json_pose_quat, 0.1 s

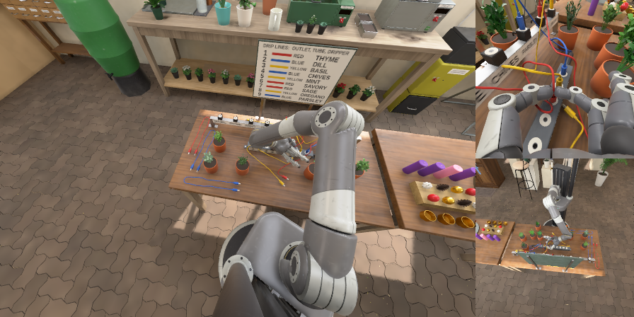R 611 208 75, 59 -64 -49, -73 -69 1, 1, tips 0 -15 158, 30 105 171, 0 9 160, -30 107 170. Base. Head 35 61. Camera -6 195 858, 40 28 -87, 57 -82 0
{"arm": {"position": [0.611, 0.208, 0.075], "rotation": [0.206, 0.792, -0.339, 0.463], "gripper": 0.001, "thumb": [0.000, -0.015, 0.158], "index": [0.030, 0.105, 0.171], "middle": [0.000, 0.009, 0.160], "ring": [-0.030, 0.107, 0.170]}, "base": [0.000, 0.000, 0.000], "head": [0.612, 1.061]}

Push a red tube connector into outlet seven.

{"arm": {"position": [0.610, 0.208, 0.074], "rotation": [0.207, 0.793, -0.339, 0.462], "gripper": 0.000, "thumb": [0.000, 0.000, 0.148], "index": [0.030, 0.099, 0.174], "middle": [0.000, -0.015, 0.143], "ring": [-0.030, 0.099, 0.175]}}
